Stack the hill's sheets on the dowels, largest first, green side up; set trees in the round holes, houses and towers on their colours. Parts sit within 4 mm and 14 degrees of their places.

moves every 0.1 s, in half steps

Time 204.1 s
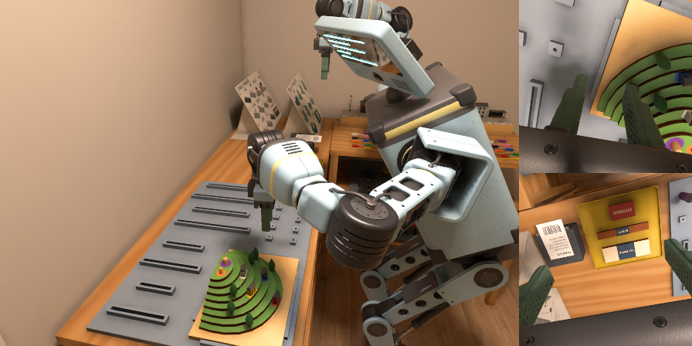C527 R555563562500600500477500403110e623524595 L501629432499600500486500401035e538584363

L542504595e454488548
L542502595502502501500e452490554
L542504593503504499500e454488561
L542506593
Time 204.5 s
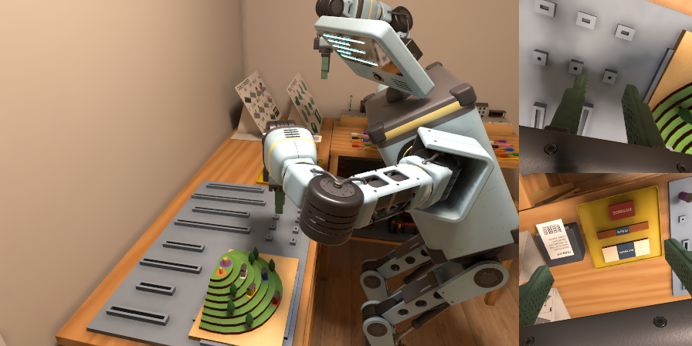C527 R555563561500600500477500403110e623523595 L509630450499600500483500401035e527581375

L542506595501502498500
L542506595500504500500
L542508595
L542508593502504501500e467490594
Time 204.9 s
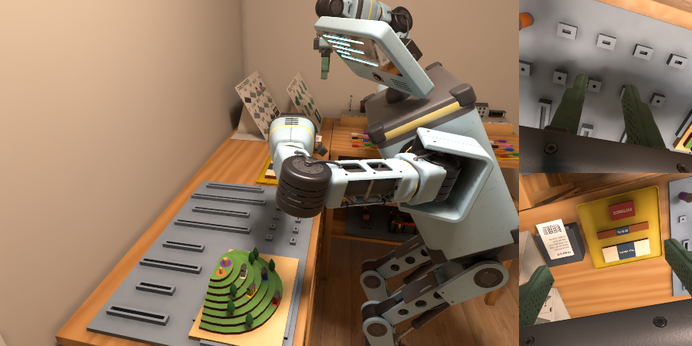C527 R555563562500600500477500403110e623524595 L520632473499600500481500402035e517580393

L542510593e472492592
L542514593501502498500e476496597
L538522587501504498500
L531530568
